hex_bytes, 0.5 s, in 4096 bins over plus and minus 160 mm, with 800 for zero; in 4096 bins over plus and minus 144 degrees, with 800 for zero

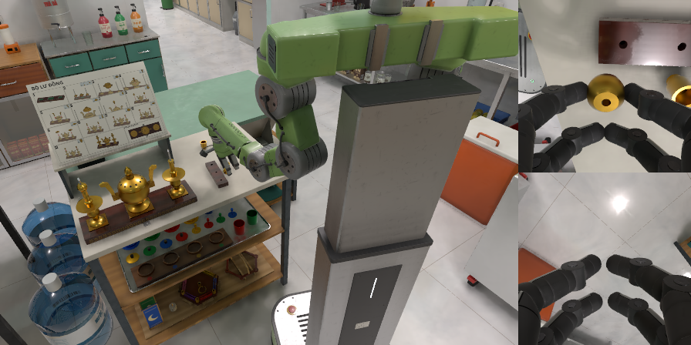R 644 696 1213, 5 97 24, -97 0 23, 3, tips 19 -10 146, 18 10 146, -18 10 147, -18 -10 147. L -135 822 1104, 19 98 9, -43 0 90, 26, tips 18 22 146, 18 -21 146, -18 -7 142, -18 7 142. Base. Camera 901, -2 61 79, 100 3 0

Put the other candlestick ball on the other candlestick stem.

8018037FE800800800F8B800800800800800800800800800800800800B058C135178F8005FFE85800800800800800800800800800800800800800800800
